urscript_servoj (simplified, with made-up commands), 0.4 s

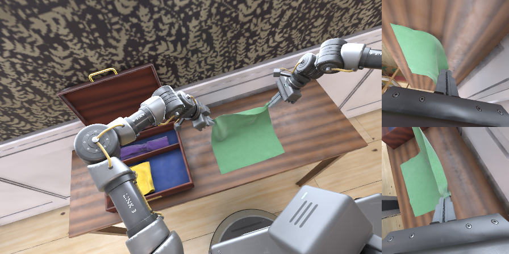R joints 112 42 -121 97 -42 30 77, 565 -215 125, 1 53 -85, 98 -19 -10, 2. L joints 108 23 -111 95 -44 21 80, 565 54 132, 2 -49 -87, 100 0 2, 2. Torso joints 609. Base. Camera 128 145 883, 51 -1 -86, -26 -95 -15
right: servoj([1.9471, 0.7345, -2.1104, 1.6929, -0.7363, 0.5268, 1.3402])
right: rq_move(251)
left: servoj([1.8783, 0.4065, -1.9415, 1.6621, -0.7765, 0.3699, 1.3974])
left: rq_move(251)
set_torso([0.609])
set_base([0.000, 0.000, 0.0000])

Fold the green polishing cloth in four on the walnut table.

right: servoj([1.9730, 0.8265, -2.0912, 1.8888, -0.7213, 0.4042, 1.5674])
left: servoj([1.9270, 0.4315, -1.9248, 1.8619, -0.8258, 0.2343, 1.5119])
left: rq_move(250)
